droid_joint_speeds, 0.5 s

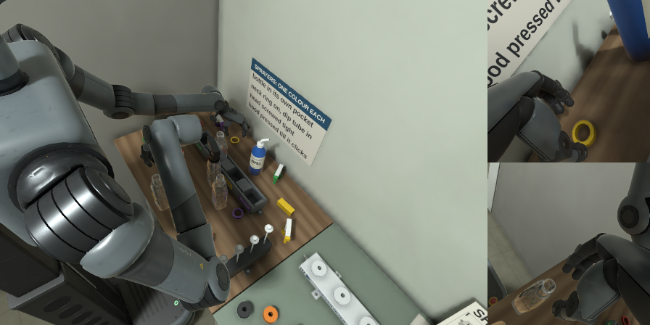R joints 21 27 -58 135 56 -86 -30, 262 72 242, 0 -1 -100, -43 90 -1, 42, tips 16 17 124, 26 76 124, 6 76 125, -15 77 121. L joints 28 19 -19 60 41 -45 -23, 666 223 56, 2 -1 -100, -87 49 -2, 57, tips 16 -10 123, 27 -84 125, 6 -84 125, -16 -84 121. Torso joints 785. Base. Camera 125 -472 907, 43 48 -77, 81 -57 9

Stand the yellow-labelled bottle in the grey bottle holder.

[0.01, -0.05, -0.15, -0.14, -0.03, 0.09, -0.14, 0.57, 0.000, 0.000, 0.000, 0.000, 0.000, 0.000, 0.000, 0.000, 0.000, 0.000, 0.000, 0.000, 0.00, 0.00, 0.00, 0.00, 0.00, 0.00, 0.00, 0.40, 0.000, 0.000, 0.000, 0.000, 0.000, 0.000, 0.000, 0.000, 0.000, 0.000, 0.000, 0.000, 0.000, 0.000, 0.000, 0.000]
